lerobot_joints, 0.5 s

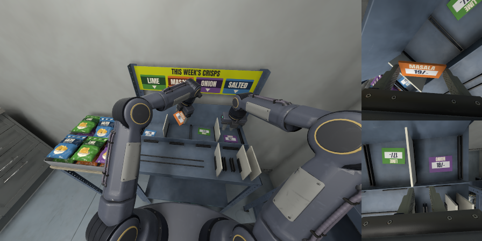R joints -10 26 -4 90 -23 56 16, 536 -208 1032, 21 0 -98, 0 -100 0, 30. L joints -21 52 9 58 -42 81 -17, 606 62 1039, 16 23 -96, -78 -56 -27, 89. Torso joints 526. Base. Camera 55 8 1543, 71 7 -70, 10 -99 0
{"right_j1.pos": -10.4, "right_j2.pos": 26.2, "right_j3.pos": -4.4, "right_j4.pos": 90.0, "right_j5.pos": -23.1, "right_j6.pos": 55.6, "right_j7.pos": 16.2, "right_grip.pos": 27, "left_j1.pos": -21.4, "left_j2.pos": 52.5, "left_j3.pos": 8.6, "left_j4.pos": 57.5, "left_j5.pos": -41.6, "left_j6.pos": 80.9, "left_j7.pos": -17.3, "left_grip.pos": 81, "t1.pos": 526.1, "forward.pos": 0.0, "left.pos": 0.0, "turn_left.pos": 0.0}

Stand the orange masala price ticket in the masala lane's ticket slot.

{"right_j1.pos": -5.6, "right_j2.pos": 6.7, "right_j3.pos": -7.0, "right_j4.pos": 111.1, "right_j5.pos": -23.8, "right_j6.pos": 51.6, "right_j7.pos": 9.9, "right_grip.pos": 27, "left_j1.pos": -25.8, "left_j2.pos": 23.6, "left_j3.pos": 3.1, "left_j4.pos": 102.5, "left_j5.pos": -48.9, "left_j6.pos": 45.9, "left_j7.pos": 26.5, "left_grip.pos": 65, "t1.pos": 526.0, "forward.pos": 0.0, "left.pos": 0.0, "turn_left.pos": 0.0}
